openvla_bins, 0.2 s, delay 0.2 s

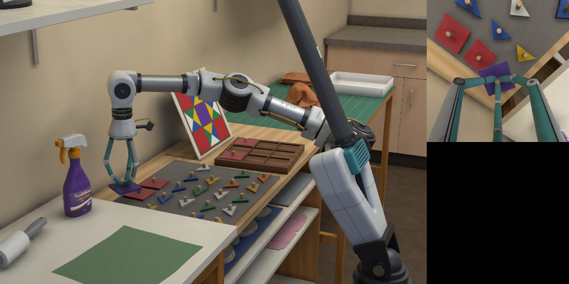R -265 120 2001, 0 95 32, -25 31 -92, 7, tips 0 -11 198, 7 4 198, -9 5 198. Base. Camera 1590, 0 -95 -32

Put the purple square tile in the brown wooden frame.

156 119 153 128 117 124 0 128 129 128 126 127 127 130 127 127 128 128 128
